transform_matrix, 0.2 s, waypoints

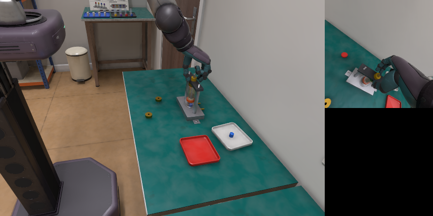R 587 -67 144, 0 0 -100, 100 -1 0, 29, tips 15 25 124, 23 70 125, 7 70 125, -10 40 66, -22 39 60. Base. Camera 306 -677 485, 21 78 -59, 97 -23 5
matrix: 0.005 1.000 -0.005 0.587 1.000 -0.005 -0.002 -0.067 -0.002 -0.005 -1.000 0.144; gripper: 0.029; thumb: 0.015 0.025 0.124; index: 0.023 0.070 0.125; middle: 0.007 0.070 0.125; ring: -0.010 0.040 0.066; little: -0.022 0.039 0.060
base: 0.000 0.000 0.000

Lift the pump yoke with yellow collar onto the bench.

matrix: 0.006 1.000 0.000 0.587 1.000 -0.006 -0.002 -0.067 -0.002 0.000 -1.000 0.138; gripper: 0.023; thumb: 0.015 0.028 0.124; index: 0.023 0.066 0.125; middle: 0.007 0.066 0.125; ring: -0.010 0.041 0.066; little: -0.021 0.039 0.060
